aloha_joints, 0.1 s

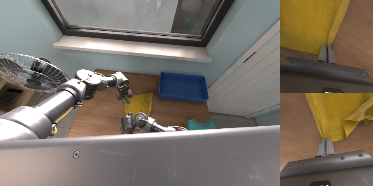R joints 10 -4 -58 74 -40 -80 90, 268 55 13, 0 0 -100, 13 -99 0, 4. L joints 59 -4 -124 40 -47 1 -25, 511 92 13, 0 0 -100, -19 98 0, 4. Torso joints 938. Base. Camera 113 -4 855, 48 -3 -88, -6 -100 0
[1.033, -0.068, -2.162, 0.702, -0.823, 0.009, -0.433, 0.04, 0.175, -0.067, -1.013, 1.288, -0.691, -1.393, 1.568, 0.04, 0.938, 0.000, 0.000, 0.000]

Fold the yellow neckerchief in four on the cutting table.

[1.027, -0.067, -2.163, 0.693, -0.812, 0.017, -0.441, 0.00, 0.179, -0.067, -1.021, 1.277, -0.684, -1.383, 1.568, 0.00, 0.937, 0.000, 0.000, 0.000]
